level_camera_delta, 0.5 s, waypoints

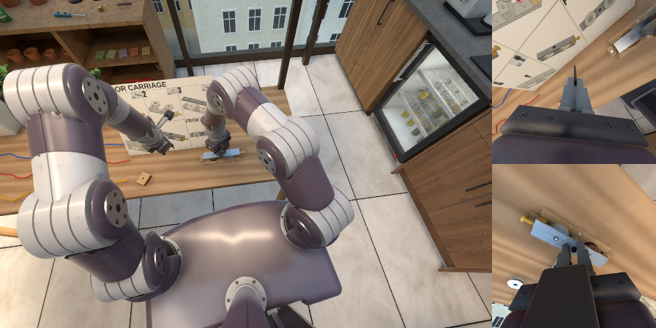R -108 785 446, 0 100 1, -64 0 -77, 16. L -302 672 411, -7 94 33, 73 28 -62, 4. Camera 824, 0 90 44, 100 0 0

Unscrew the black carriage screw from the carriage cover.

R501499500501424500484 L500500500500500500496
